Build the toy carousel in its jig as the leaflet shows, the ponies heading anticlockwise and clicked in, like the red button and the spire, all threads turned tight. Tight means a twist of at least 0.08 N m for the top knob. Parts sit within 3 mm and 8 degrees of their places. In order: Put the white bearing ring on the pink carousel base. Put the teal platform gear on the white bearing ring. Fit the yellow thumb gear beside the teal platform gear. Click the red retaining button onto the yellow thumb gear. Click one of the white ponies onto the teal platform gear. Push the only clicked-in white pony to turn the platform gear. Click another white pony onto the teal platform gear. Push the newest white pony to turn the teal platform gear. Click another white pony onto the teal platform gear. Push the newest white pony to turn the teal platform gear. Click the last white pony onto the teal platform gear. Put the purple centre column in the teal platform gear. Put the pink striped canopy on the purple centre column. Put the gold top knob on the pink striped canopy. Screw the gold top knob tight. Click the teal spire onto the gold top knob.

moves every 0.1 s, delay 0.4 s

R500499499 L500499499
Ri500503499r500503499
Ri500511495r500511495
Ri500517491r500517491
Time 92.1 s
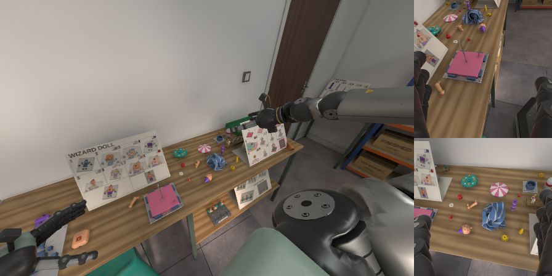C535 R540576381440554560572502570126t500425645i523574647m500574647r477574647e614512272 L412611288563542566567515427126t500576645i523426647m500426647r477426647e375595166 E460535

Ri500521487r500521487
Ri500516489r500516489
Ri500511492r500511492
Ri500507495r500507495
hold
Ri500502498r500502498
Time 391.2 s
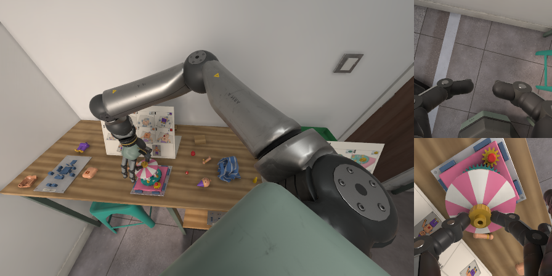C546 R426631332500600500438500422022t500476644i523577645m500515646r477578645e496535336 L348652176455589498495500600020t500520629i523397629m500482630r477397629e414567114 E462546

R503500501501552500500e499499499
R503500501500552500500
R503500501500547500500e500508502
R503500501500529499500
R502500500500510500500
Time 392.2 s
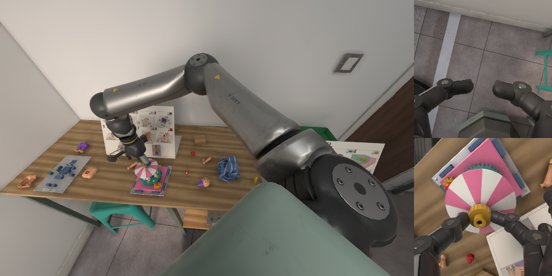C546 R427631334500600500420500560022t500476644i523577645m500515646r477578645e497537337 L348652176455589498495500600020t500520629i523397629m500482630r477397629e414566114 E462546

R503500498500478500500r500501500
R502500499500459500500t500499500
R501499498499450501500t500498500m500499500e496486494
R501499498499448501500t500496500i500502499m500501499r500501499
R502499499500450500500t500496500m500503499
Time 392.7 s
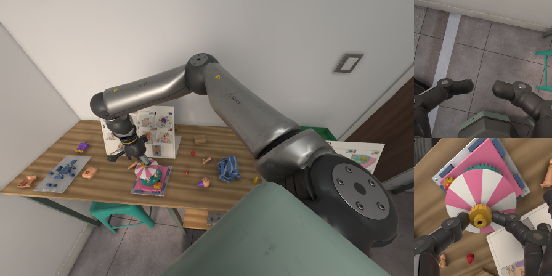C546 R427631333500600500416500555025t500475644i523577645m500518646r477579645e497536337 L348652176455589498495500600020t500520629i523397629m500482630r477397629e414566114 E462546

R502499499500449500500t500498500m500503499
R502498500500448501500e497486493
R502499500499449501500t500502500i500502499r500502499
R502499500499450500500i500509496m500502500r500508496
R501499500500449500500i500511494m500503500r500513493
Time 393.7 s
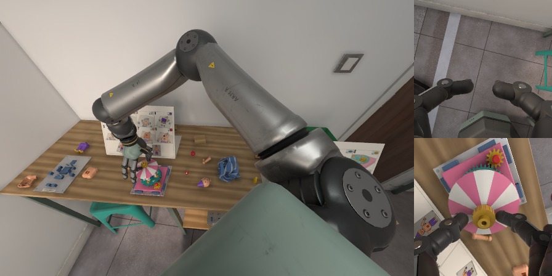C546 R427631333501600500477500403033t500473644i523588640m500524646r477589639e494524331 L348652176455589498495500600020t500520629i523397629m500482630r477397629e414566114 E462546

R501499500500449500500i500505496r500504497e498503500
R501500499500448501500
R502499500500448501500e499499499
R502499500500449500500e500504501
R502499500499449500500e498503500
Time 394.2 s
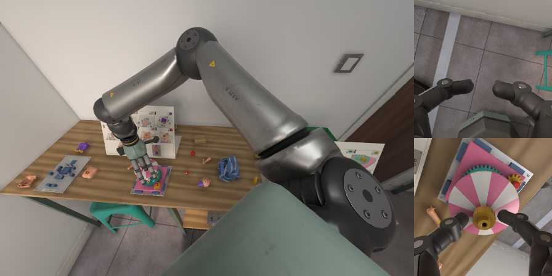C546 R427631333500600500567500426035t500473645i523600631m500526647r477601630e494524331 L348652176455589498495500600020t500520629i523397629m500482630r477397629e414566114 E462546

R501499501499449500500e498501499
R501499500500449501500e498499498
R501500499500449501500e499500499
R501499500500449501500e499503501
R501499500499449500500e498503500
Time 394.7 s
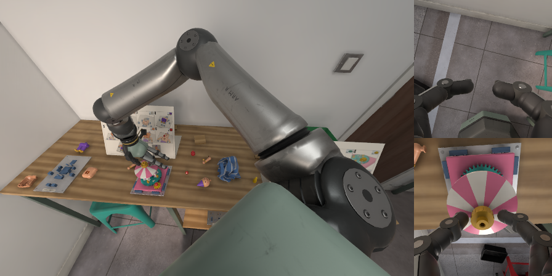C546 R427631333500600500599500515035t500473645i523602629m500526647r477602629e494524331 L348652176455589498495500600020t500520629i523397629m500482630r477397629e414566114 E462546

R501499500499453500500e498501499
R501499500500470501500
hold
R502499500500499500500
R502499500500500500500
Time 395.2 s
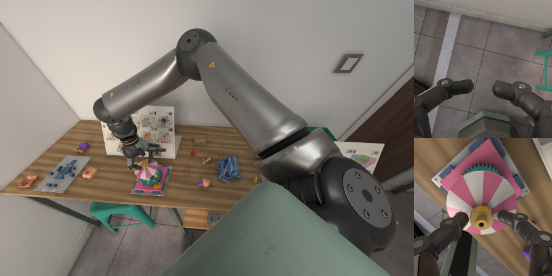C546 R427631333500600500544500590035t500473645i523602629m500526647r477602629e494524331 L348652176455589498495500600020t500520629i523397629m500482630r477397629e414566114 E462546

hold
Rt500503500m500498500
Rt500506500m500495500
Rm500495500
Rt500503500m500495500
Rt500500499m500495500
Rm500495500
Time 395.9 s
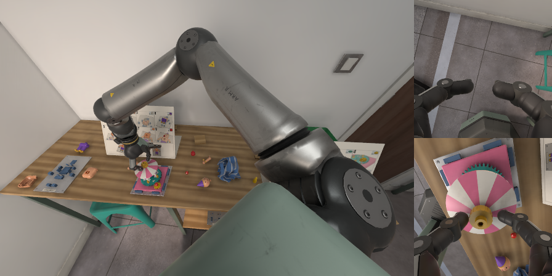C546 R427631333500600500527500596033t500474645i523602629m500525647r477602629e495524331 L348652176455589498495500600020t500520629i523397629m500482630r477397629e414566114 E462546

Rm500498500
Rt500507498i500499501m500493497r500499501
Rt500512497i500495504m500487495r500495504
Rt500516495i500494505m500482492r500494505
Ri500494505r500494505
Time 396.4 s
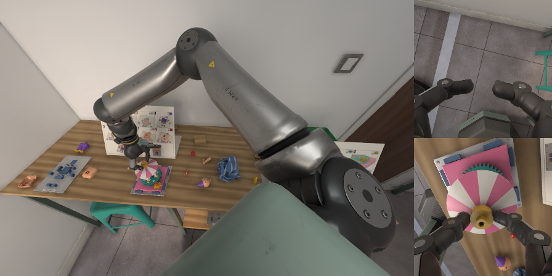C546 R427631333500600500527500596025t500476645i523602629m500518647r477602629e495524331 L348652176455589498495500600020t500520629i523397629m500482630r477397629e414566114 E462546

Ri500494505m500482493r500494505
Ri500494505r500494505
Ri500493505r500493505
hold
R502499500500504500500
R502499500500522500500i500497502r500497502
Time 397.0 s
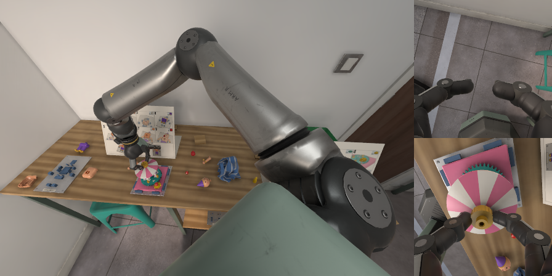C546 R427632333500600500527500596022t500478645i523595636m500517646r477595636e495524331 L348652176455589498495500600020t500520629i523397629m500482630r477397629e414566114 E462546

R502500500500541500500
R502500500500549500500
R502500500500550499500
R502500499500551499500
R502500499501552500500
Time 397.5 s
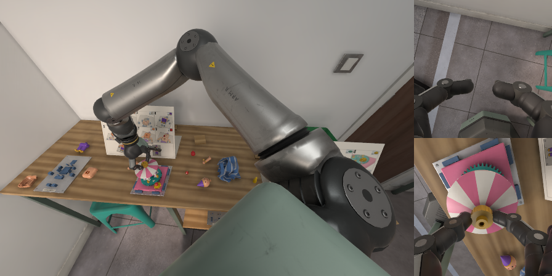C546 R427632333500600500549500587022t500478645i523588641m500517646r477588641e496527333 L348652176455589498495500600020t500520629i523397629m500482630r477397629e414566114 E462546

R502500500501551500500
R502500500500551500500
R502500500500551499500e498505500
R501500500500552499500e496499497
R501500499501552499500e497497497
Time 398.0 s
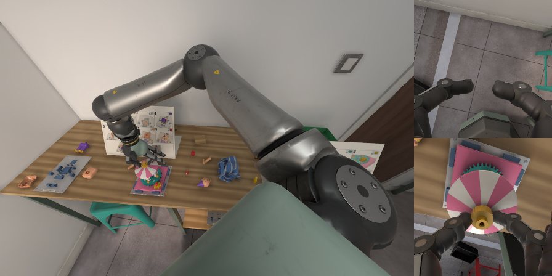C546 R427632333500600500600500509022t500478645i523587641m500517646r477587641e497534337 L348652176455589498495500600020t500520629i523397629m500482630r477397629e414566114 E462546

R501500499501551500500e498501499
R501500500500552500500t500512496m500481492e499502500
R501500500500551500500e499502500
R501500500501551500500e497500498
R501500500501550499500e497501498
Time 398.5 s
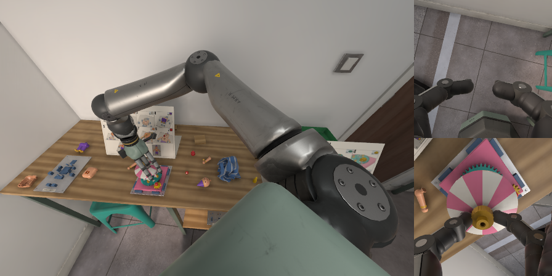C546 R427632333500600500563500423022t500479644i523587641m500518646r477587641e497535337 L348652176455589498495500600020t500520629i523397629m500482630r477397629e414566114 E462546

R501500500500552500500e498501499
R501500500500552500500e499499499
R501500500500552500500e498500499
R501500500500551500500e498501499
R501500500500551500500e498501499
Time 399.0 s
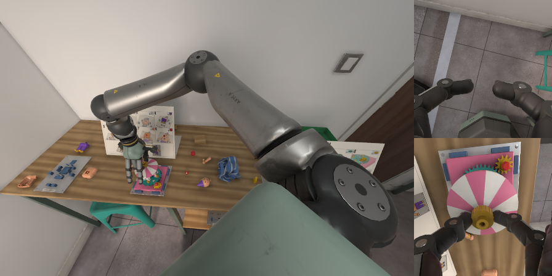C546 R427632333500600500472501404022t500479644i523587641m500518646r477587641e497536337 L348652176455589498495500600020t500520629i523397629m500482630r477397629e414566114 E462546

R501500501500550500500e498501499
R501500501500551499500e499503500
R502500500501552499500e498502499
R502500500501551500500e498501499
R502500501500547500500
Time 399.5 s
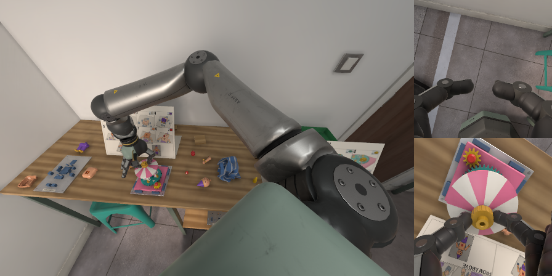C546 R427632333500600500405500470022t500479644i523587641m500518646r477587641e497535337 L348652176455589498495500600020t500520629i523397629m500482630r477397629e414566114 E462546

R502500501500530500500
R502500500500511500500
hold
hold
R501499500t500509497m500485494
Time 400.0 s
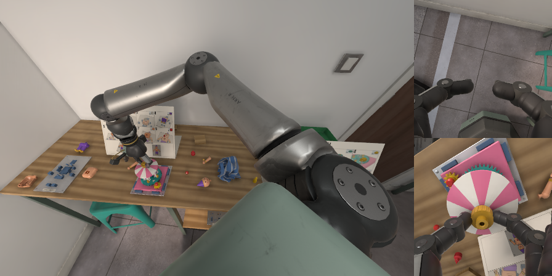C546 R427632333500600500418500557021t500479644i523587641m500518646r477587641e497537337 L348652176455589498495500600020t500520629i523397629m500482630r477397629e414566114 E462546

R501499500500496500500t500503499m500495498
R502499500500478500500t500499500m500501500
R502499500500459500500e497488495
R501499500500450501500t500499500
R501499500499449501500m500501500
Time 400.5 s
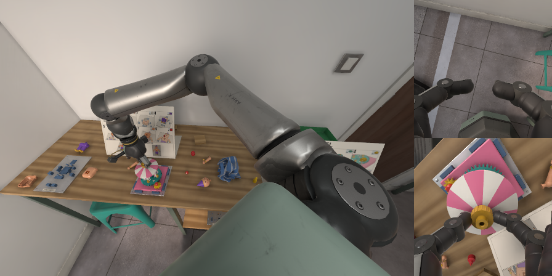C546 R427632333500600500419500558022t500478645i523587641m500518646r477587641e497537337 L348652176455589498495500600020t500520629i523397629m500482630r477397629e414566114 E462546

R502499500499449500500t500497500m500502500e495487493
R502499499500449500500t500495500i500505496m500506500r500505496
R501499499500449501500t500496500i500508494m500506500r500508494
R502499500500449501500t500498500i500512491m500504500r500512491e496487492
R502498500500449501500i500511492r500511492
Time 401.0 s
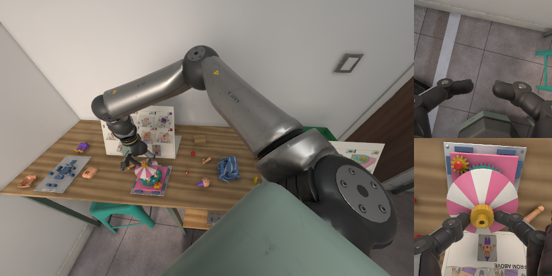C546 R427632333500600500403500474028t500476645i523587641m500521647r477587641e496531335 L348652176455589498495500600020t500520629i523397629m500482630r477397629e414566114 E462546

R502499500500448500500i500508494r500508494e496493494
R502499500499449500500i500504496r500504496e498501499
R501499500499449500500i500502498r500502498
R501500500500449501500e499501500
R501499500500449501500i500504496r500504496
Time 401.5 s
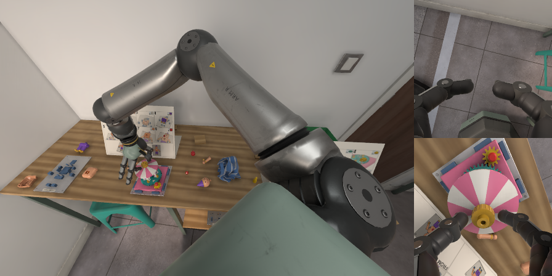C546 R427632333500600500468500405036t500472645i523600631m500526647r477600631e494524331 L348652176455589498495500600020t500520629i523397629m500482630r477397629e414566114 E462546

R502499500500449501500i500504496r500504496e499501500
R502499500500449501500e499502500
R502500500500449500500i500503498e498502499
R501499500500448500500e498502499
R501499500499449501500i500503497e499501500
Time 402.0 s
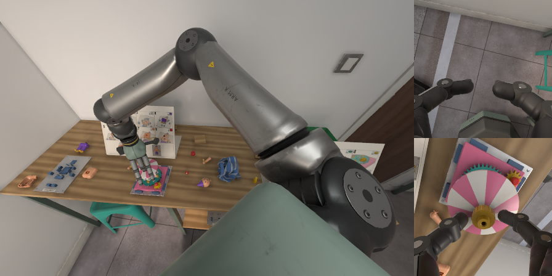C546 R427632333500600500560500420036t500472645i523600632m500526647r477600632e495524331 L348652176455589498495500600020t500520629i523397629m500482630r477397629e414566114 E462546

R502499500499449501500i500501499e498499499
R502499500500449501500e498501499
R501499500500449500500e498504500
R501499500500448500500
R501499500500449501500e498500499
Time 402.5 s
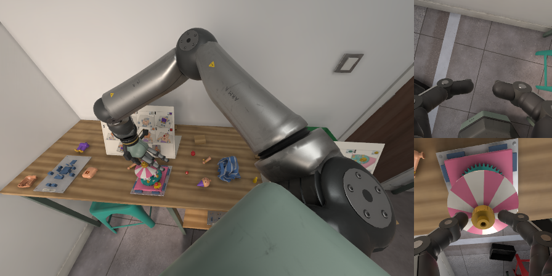C546 R427632333500600500600500505036t500472645i523602629m500526647r477600632e495524331 L348652176455589498495500600020t500520629i523397629m500482630r477397629e414566114 E462546

R501500499499449501500e499502500
R502500500499453500500e499503500
R501499500500470500500
R501499499500489500500
hold
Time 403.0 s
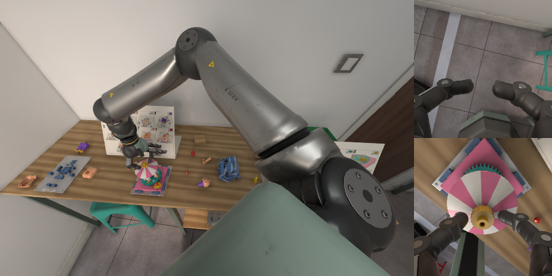C546 R427632333500600500552500585036t500472645i523602629m500526647r477600632e494524331 L348652176455589498495500600020t500520629i523397629m500482630r477397629e414566114 E462546

hold
Rt500502500m500498500r500503497
Rt500505500m500495500
hold
Rt500505500m500495500r500503497
Rt500505500m500495500
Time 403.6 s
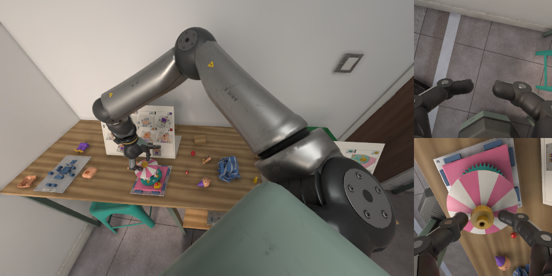C546 R427631333501600500527500596036t500473645i523602629m500526647r477600632e494524331 L348652176455589498495500600020t500520629i523397629m500482630r477397629e414566114 E462546

Rt500499500m500495500
Rt500499500m500498500
Rt500505498i500499501m500493497r500503497
Rt500511497i500494505m500487495r500499500
Rt500515495m500482492r500497503
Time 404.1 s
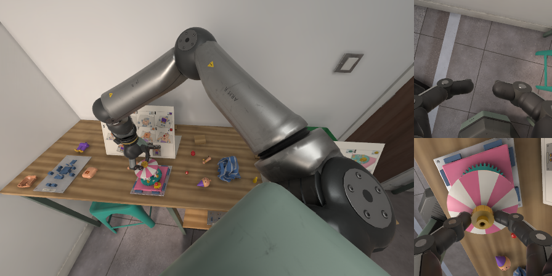C546 R427631333501600500527500596025t500476645i523602629m500519647r477599632e494524331 L348652176455589498495500600020t500520629i523397629m500482630r477397629e414566114 E462546

Ri500494505r500495504
Ri500494505m500482493r500496503
Ri500493505r500495503
Ri500493505r500496503
Rr500496502
R502499500500504501500i500495503r500495503
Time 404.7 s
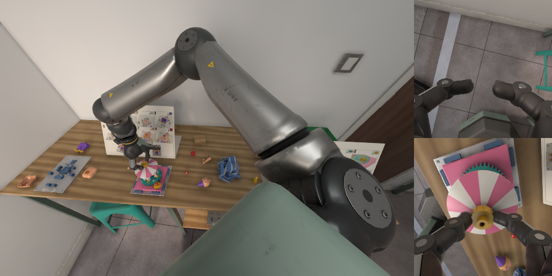C546 R427631333501600500527500596022t500479645i523596635m500518646r477594637e494524331 L348652176455589498495500600020t500520629i523397629m500482630r477397629e414566114 E462546

R502499500500522501500r500497502
R502500500500541500500i500496502r500496502
R502500501500550499500i500496502
R502500500501551499500
R501500500501551500500i500496502r500497501
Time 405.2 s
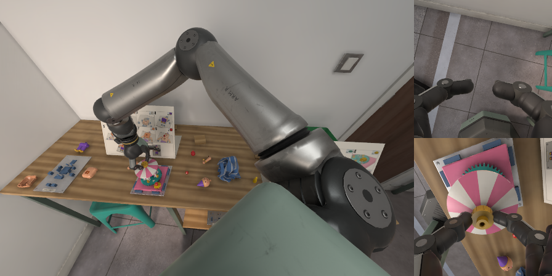C546 R427631333500600500541500591022t500479645i523587641m500518646r477587641e495525332 L348652176455589498495500600020t500520629i523397629m500482630r477397629e414566114 E462546

R501500500500551500500r500496502
R502500500500551500500
R502500500500552499500i500497501r500496502
R502500501501552499500e498504500
R501500500501551500500
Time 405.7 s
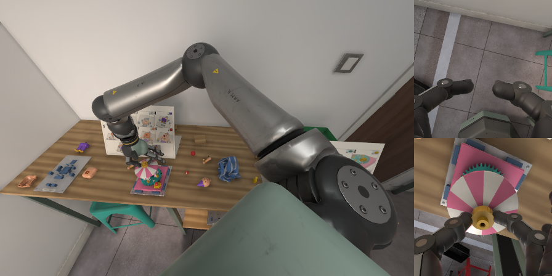C546 R427632333500600500598500520022t500479644i523582644m500518646r477581644e497533336 L348652176455589498495500600020t500520629i523397629m500482630r477397629e414566114 E462546

R501500500501552500500e497499498
R501500501500552500500
R501500500500551500500e497499498
R502500500500551500500e498497498
R501500500500551499500e498498498
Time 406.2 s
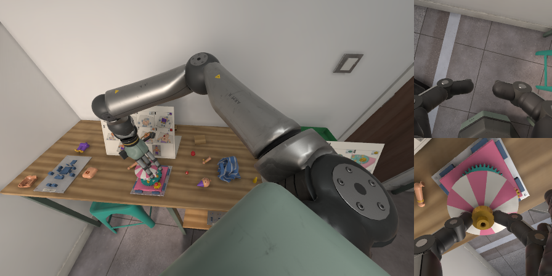C546 R427632333500600500571500429022t500479644i523578645m500519646r477578645e497536337 L348652176455589498495500600020t500520629i523397629m500482630r477397629e414566114 E462546

R501500500500551499500e498502499
R501500500501551500500e498500499
R501500501501552500500e498501499
R501500501500551500500e498500499
R501500501500551500500
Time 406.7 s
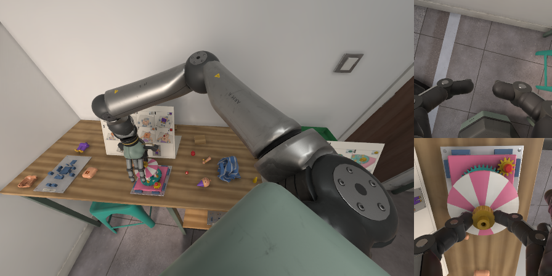C546 R427632333500600500481500402022t500480644i523578645m500519646r477578645e497536337 L347652176455589498495500600020t500520629i523397629m500482630r477397629e414566114 E462546

R501500501501551499500e498502499
R501500500501551499500e497497497
R501500500500551500500e498498498
R501500501500550500500e499499499
R502500501500551500500e498500499
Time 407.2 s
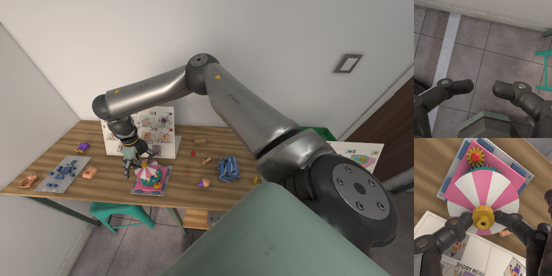C546 R427632333500600500408500461022t500480644i523578645m500519646r477578645e497537337 L347652176455589498495500600020t500520629i523397629m500482630r477397629e414566114 E462546

R502500501501548500500
R502500501501529500500
R502500501500510500500
hold
hold
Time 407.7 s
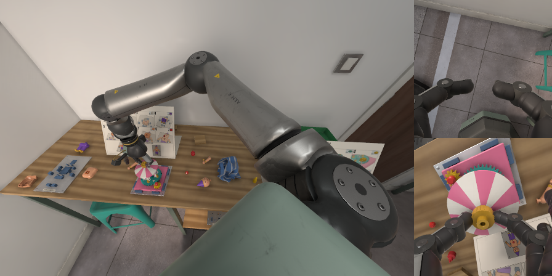C546 R427632333500600500415500552022t500479644i523578645m500519646r477578645e497537337 L348652176455589498495500600020t500520629i523397629m500482630r477397629e414566114 E462546

R501499501t500506498m500490497
R501499501500496500500t500499500m500499500
R501499501500478500500m500501500
R501499500500459500500
R501499499500450500500t500500499m500501500e495486493
R501499500500448500500m500501500
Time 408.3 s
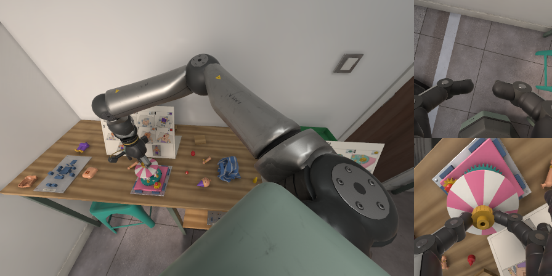C546 R427632333500600500420500560022t500479644i523578645m500519646r477578645e497537338 L348652176455589498495500600020t500520629i523397629m500482630r477397629e414566114 E462546

R501499500499449500500t500496500i500502499m500505500r500502499
R502499499499449501500t500495500i500512493m500506500r500513493e496487493
R502499500500448501500i500514492r500517490
R502499499500449501500i500514492m500502500r500517489
R502499499499449500500i500511493r500512491
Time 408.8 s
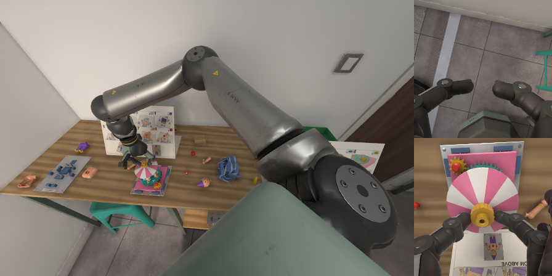C546 R427632333500600500401500484027t500477644i523579645m500521646r477578645e496531335 L348652176455589498495500600020t500520629i523397629m500482630r477397629e414566114 E462546

R502499500500449500500i500510492r500509493e496494495
R502499500500449501500e498498498
R502499500500449501500i500505496r500503497e498498498
R502499500500449500500t500500501r500501499e498501499
R501499500499448500500r500501499e498503500
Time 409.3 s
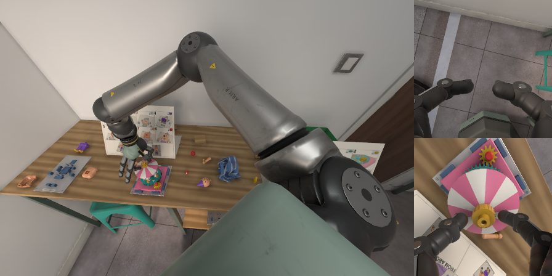C546 R427632333500600500459500409036t500472644i523597634m500526646r477598633e494525331 L348652176455589498495500600020t500520629i523397629m500482630r477397629e414566114 E462546

R501500500499450500500e498501499
R502499500500450501500e499501500
R502499500500448501500
R502499500500448501500e498500499
R501499500500449501500e498505501
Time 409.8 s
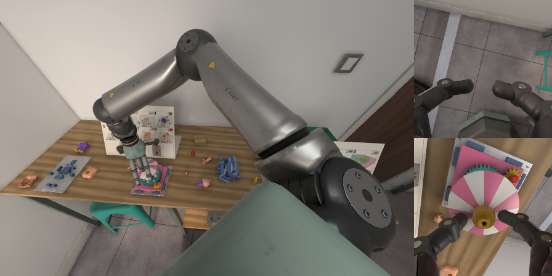C546 R427632333500600500552500415037t500472645i523603629m500526646r477602629e494524331 L348652176455589498495500600020t500520629i523397629m500482630r477397629e414566114 E462546

R501500500499448500500e498504500
R501499500500449500500e498501499
R501499500500448501500e499500499
R502499500499449501500e499500499
R502499500500449500500e499500499
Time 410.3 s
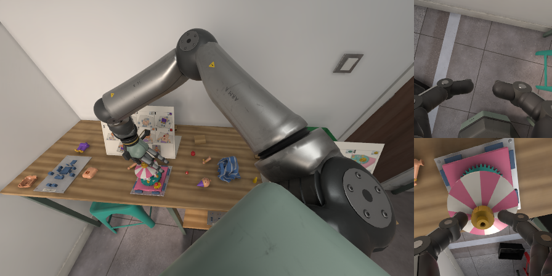C546 R427632333500600500600500495036t500472645i523603629m500526646r477602629e494525331 L348652176455589498495500600020t500520629i523397629m500482630r477397629e414566114 E462546

R501499500500449501500e498502500
R501500499499453501500e498501499
R501499500500471500500
R501499500500489500500
hold
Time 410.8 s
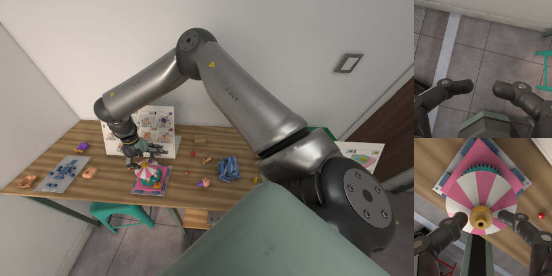C546 R427632333500600500559500581036t500472645i523603629m500526646r477602629e494524331 L348652176455589498495500600020t500520629i523397629m500482630r477397629e414566114 E462546

hold
Rt500502500m500499500
Rt500506500m500495500
hold
Rt500506500m500495500
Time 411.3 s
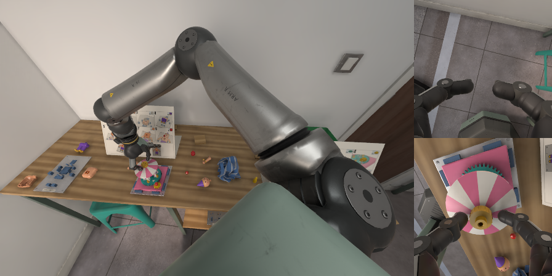C546 R427632334500600500527500596036t500472645i523603629m500526646r477602629e494523331 L348652176455589498495500600020t500520629i523397629m500482630r477397629e414566114 E462546

Rt500500499m500495500
R502499500t500500499m500495500
Rm500495500
Rt500501500m500499500
Rt500507498i500499501m500493497r500498502
Rt500512497i500496504m500487495r500494505
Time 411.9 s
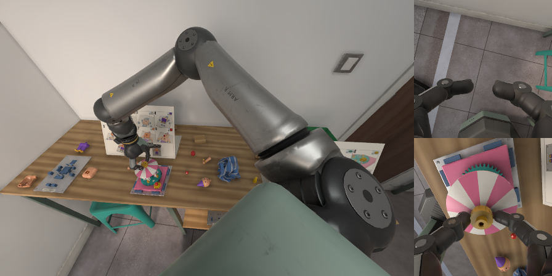C546 R427632333500600500527500596026t500476645i523603629m500519646r477602629e494524331 L348652176455589498495500600020t500520629i523397629m500482630r477397629e414566114 E462546

Rt500515495i500492506m500482492
Rt500513496i500493506r500494505
Rt500513496i500494505m500482493r500494505
Ri500493505r500493505
Rr500493505
R502499500500504500500r500494504
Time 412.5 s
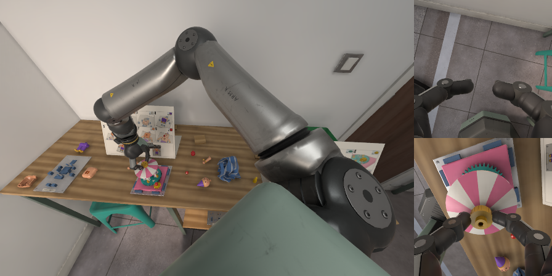C546 R427632333500600500527500596022t500477645i523597634m500517646r477597633e494523331 L348652176455589498495500600020t500520629i523397629m500482630r477397629e414566114 E462546

R502499500500522500500i500495503r500494504
R502499500501541500500
R502500500501550500500i500495503
R502500500500551500500
R502500500500551500500
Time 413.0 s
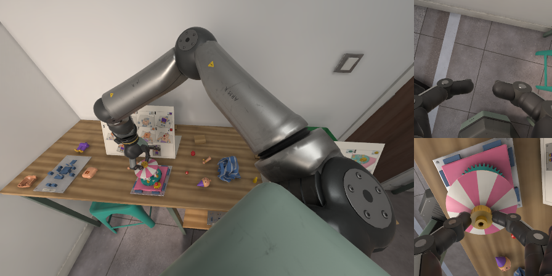C546 R427632333500600500534500594022t500477645i523589640m500517646r477588640e495525332 L348652176455589498495500600020t500520629i523397629m500482630r477397629e414566114 E462546

R502500500500552500500
R502500499500551499500
R501500499500551499500
R501500500501551499500e499506501
R501500500501552500500e497502499
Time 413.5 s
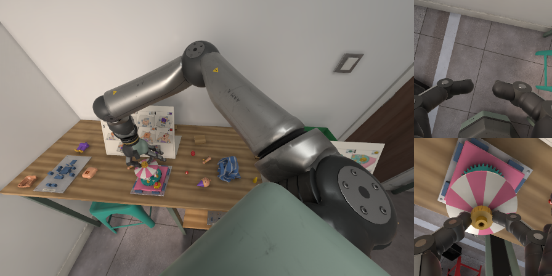C546 R427632333500600500596500529022t500478645i523584643m500517646r477585642e497532336 L348652176455589498495500600020t500520629i523397629m500482630r477397629e414566114 E462546

R501500499501551500500e498498498
R501500499500552500500
R501500500500552500500e497499498
R501500500500551499500
R501500500501551499500e497500498
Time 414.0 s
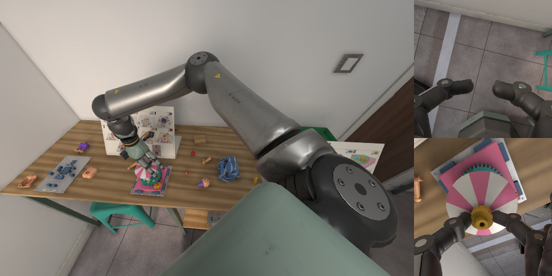C546 R427632333500600500578500437022t500478645i523584643m500517646r477585642e497536337 L348652176455589498495500600020t500520629i523397629m500482630r477397629e414567114 E462546

R501500500501551500500e498501499
R501500500501551500500e499499499
R501500500500552500500e498501499
R500500501500551500500e497499498
R500500501500550500500e497500498
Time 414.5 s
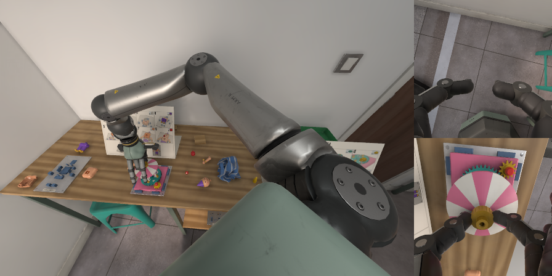C546 R427632333500600500491500400022t500478645i523584643m500518646r477585642e497536337 L348652176455589498495500600020t500520629i523397629m500482630r477397629e414566114 E462546

R501500501501551500500e497500498
R501500501500552500500e498501499
R501500501500552500500e498501499
R501500501500551500500e498504500
R501500501501551499500e498501499
